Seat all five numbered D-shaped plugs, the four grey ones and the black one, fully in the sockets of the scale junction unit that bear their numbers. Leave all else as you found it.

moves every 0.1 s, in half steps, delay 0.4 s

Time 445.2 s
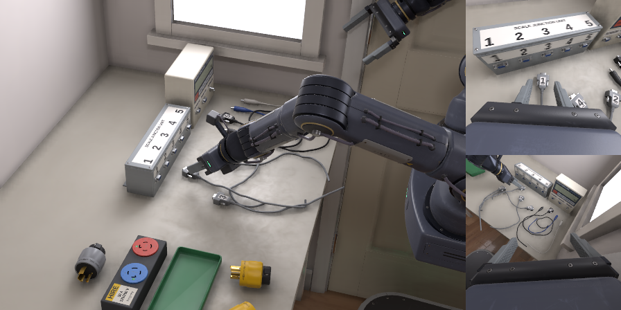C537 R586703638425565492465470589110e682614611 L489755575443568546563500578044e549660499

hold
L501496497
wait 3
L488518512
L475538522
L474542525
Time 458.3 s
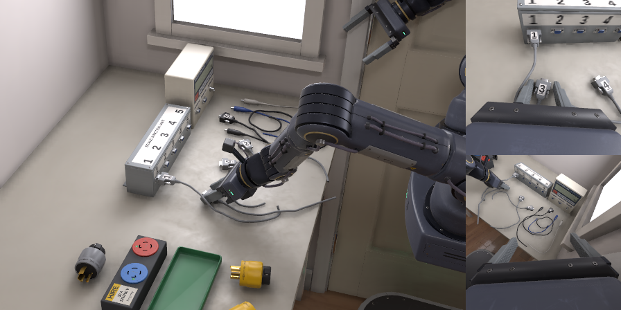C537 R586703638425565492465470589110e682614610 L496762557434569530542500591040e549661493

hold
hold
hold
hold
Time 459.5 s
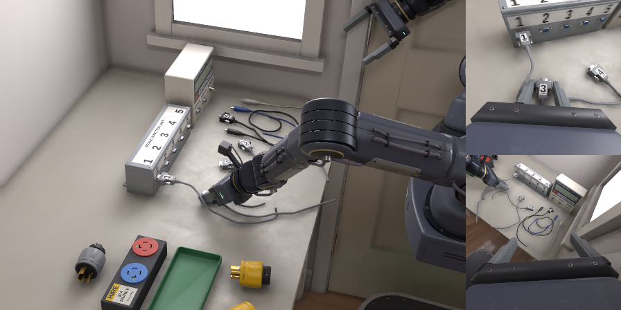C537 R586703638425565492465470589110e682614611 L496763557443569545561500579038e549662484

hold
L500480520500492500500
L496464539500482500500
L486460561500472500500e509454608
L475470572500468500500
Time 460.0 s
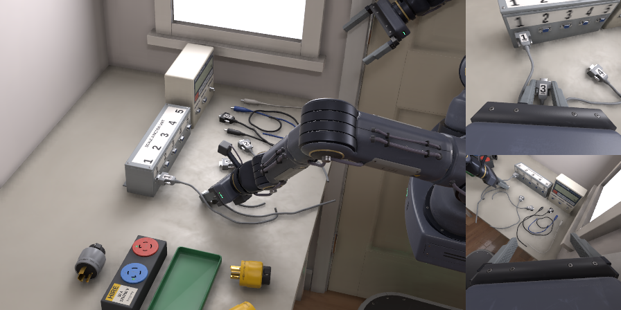C537 R586703638425565492465470589110e682614611 L496762557443569545562500579031e549662484

L466480581498466501500
L463484583498466501500
L466486575500470500500
L467490559500476500500
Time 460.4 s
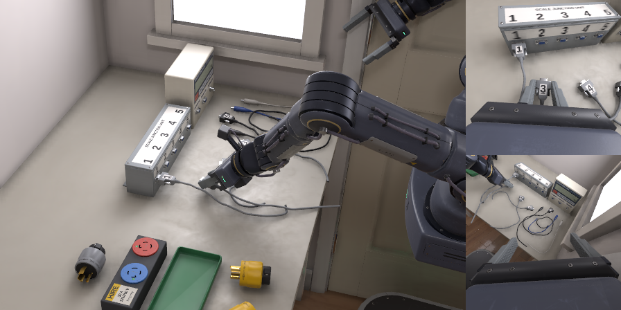C537 R586703638425565492465470589110e682614611 L494757564438569538553500585031e550657496

L462496541500486500500
L459498527501494502500
L473498512
L491498504
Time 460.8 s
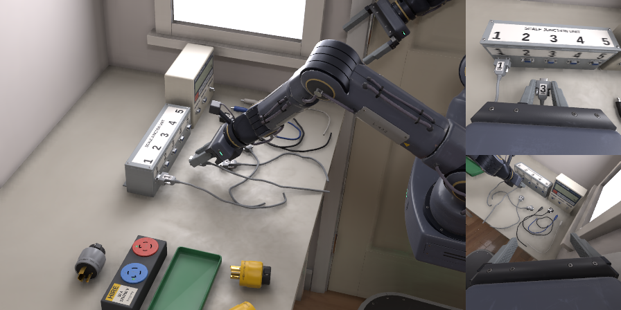C537 R586703638425565492465470589110e682614610 L487754581431569523532500595031e554656522

hold
hold
hold
hold
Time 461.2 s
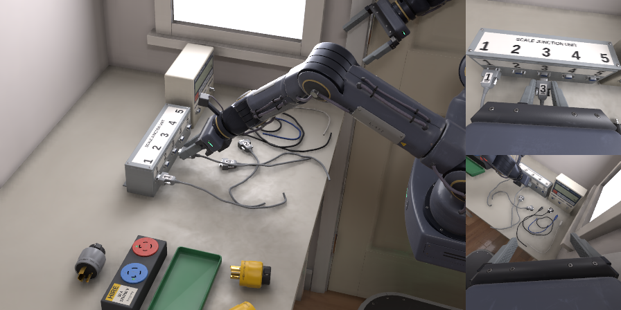C537 R586703638425565492465470589110e682614610 L479754588430569518525500597031e554661529

L501500497
hold
hold
L501498497
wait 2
L499498498
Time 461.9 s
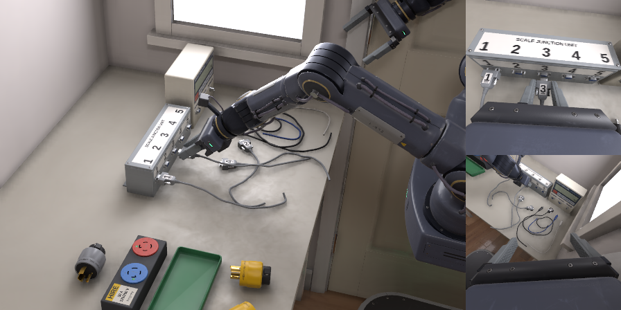C537 R586703638425565492465470589110e682614610 L479754588430569518525500597031e554661529

L495496498
L491496500
L490498502
L486500504
L483498501
L477498504
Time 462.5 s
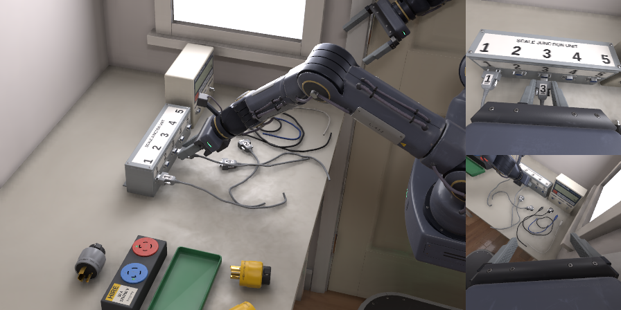C537 R586703638425565492465470589110e682614610 L479754588430569518525500597031e553661529

L473498503
L475498503
hold
L493498499
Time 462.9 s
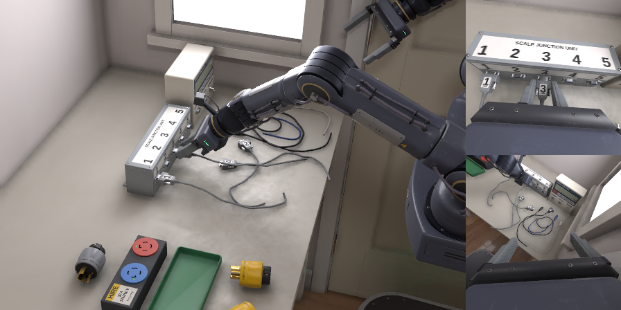C537 R587703638425565492465470589110e682614610 L477754588430569518525500597031e553663529

L503498497
L505498496
hold
hold
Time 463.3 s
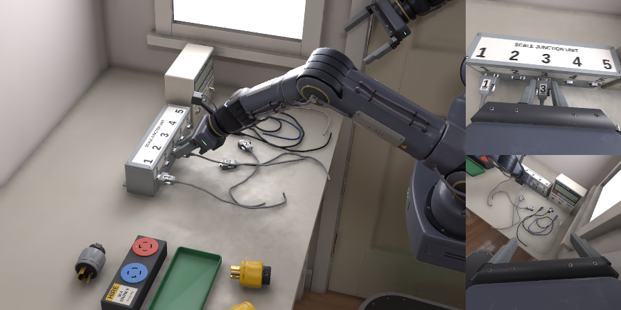C537 R587703638425565492465470589110e682614611 L476754588431570518525500597031e553664529

L503498497500500500513
R504498498 L501498497
hold
hold
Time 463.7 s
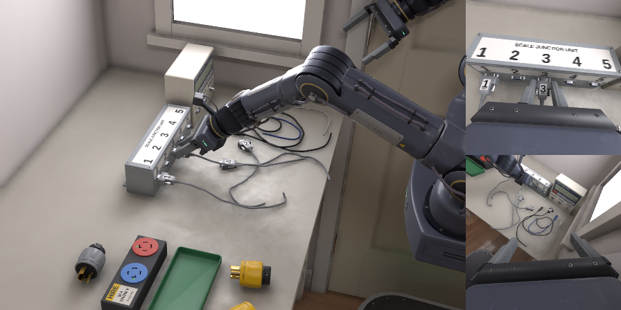C537 R586703638425565492465470589110e682614611 L476754588429568518525500597031e553663529

hold
L502498499
hold
hold
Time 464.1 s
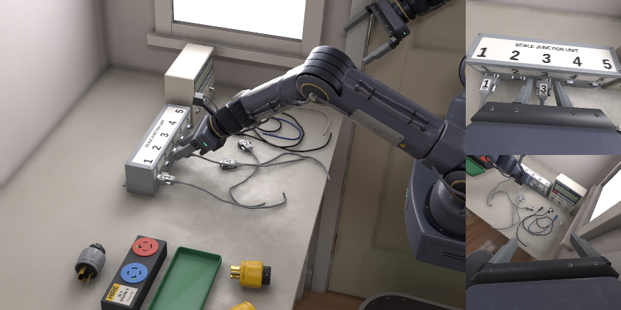C537 R587703638425565492465470589110e682614610 L476754588429568518525500597043e553663529

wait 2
R491504491500512500460 L516472491
R480508485497524499460 L532448479499500498500
R471512480497532497460 L540442453498504496500
R469514479495536498460 L542460427495510494500
R469516481494534496460 L533476417496512491500
R475514483494530496473e473504543 L528488420497512493500
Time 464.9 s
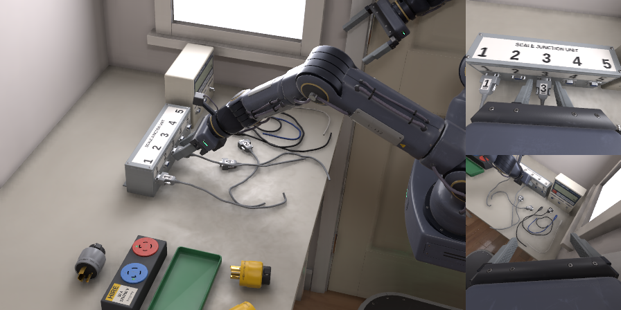C537 R586703638425565493466470589110e682614611 L477754588430569518525500597044e553661528

R473514484494530496500e462502543 L525494419497512493500
R467516480495532498500 L528494411499516492500
R462522480493536499500 L530490401500518491500
R457522478491536500500 L532490396501518493500
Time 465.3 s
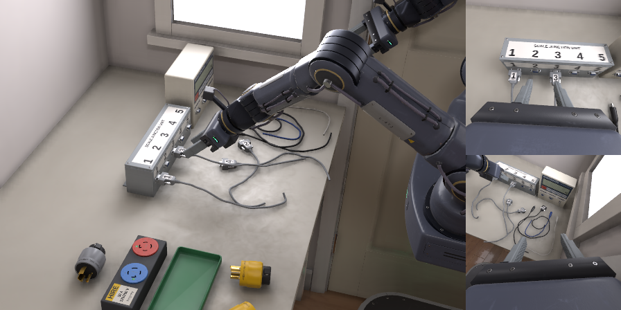C537 R579706634426567509489474596065e679614615 L485743576433571521531501595044e557648517

R453524479489538500500 L532490396500518496500
R452526480487538501500 L531490398502518499500
R447530480488538503500 L531490398501516502500
R444528479492536506500 L528490406502514504500
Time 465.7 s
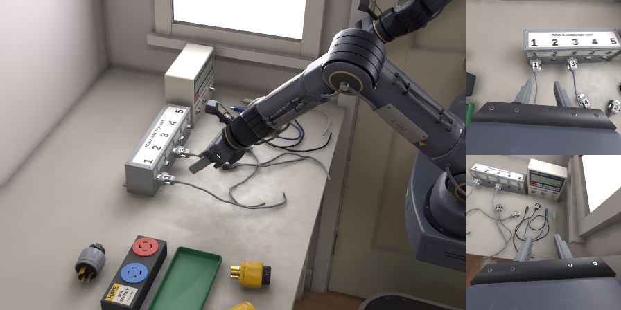C537 R572710631432569523511479597044e668614623 L490742558440575527541500591044e561640502

R442530478493538508500 L525490414502512504500
R443530475493538510500 L523492428501510502500
R440534474495538509500 L517494446500508500500
R439536472497536508500 L510496474
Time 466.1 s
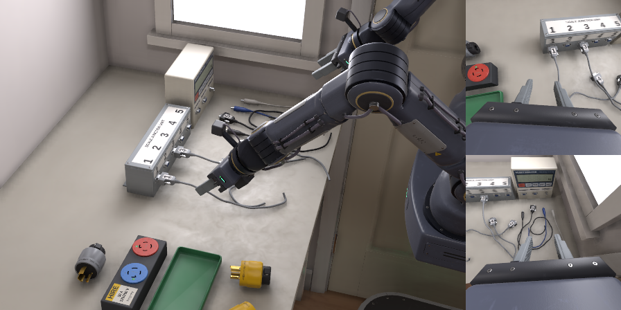C537 R562716627439571535537487592044e646616625 L496740536444575534552499586044e567637481

R437542467499538507500 L505498491500502500500
R436550461499538507500
R437554458499538507500
R443560456499536507500
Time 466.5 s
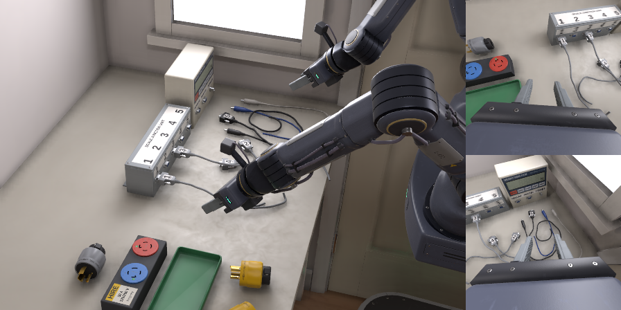C537 R549723622446570547562494579044e623622621 L500738521446574539558500581044e574636467

R449566455498532505500
R455568459502516504500
R458568464
R466562474
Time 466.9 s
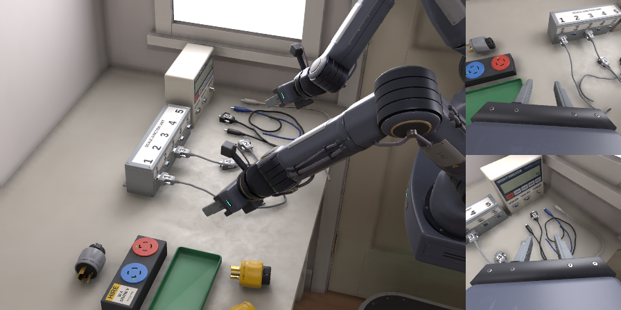C537 R537732615456568558579498562044e601634611 L500738520446574539559500581044e575636466

R478550486
R490528493
hold
hold
